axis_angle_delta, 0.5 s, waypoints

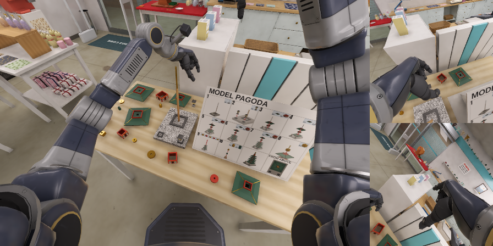R 626 -138 513, 42 -15 -89, 91 11 41, 72, tips 15 -12 123, 16 105 124, 6 44 75, -10 40 66, -22 39 60. L 638 -37 265, -17 -48 -86, -94 35 -1, 35, tips 15 -12 124, 15 -81 126, 6 -44 74, -10 -40 66, -21 -39 60. Base. Camera 110 1 594, 61 1 -79, 1 -100 0

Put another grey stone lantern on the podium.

right position: 0.0 0.0 0.0; gripper: 7.2; thumb: 0.0 0.0 0.0; index: 0.0 0.0 0.0; middle: 0.0 0.0 0.0; ring: 0.0 0.0 0.0; little: 0.0 0.0 0.0
left position: 6.9 -0.4 -18.6; rotation: 0.76 0.31 0.57 1.3; gripper: 3.5; thumb: 0.0 0.0 0.0; index: 0.0 0.0 0.0; middle: 0.0 0.0 -0.1; ring: 0.0 0.0 0.0; little: 0.0 -0.1 0.0
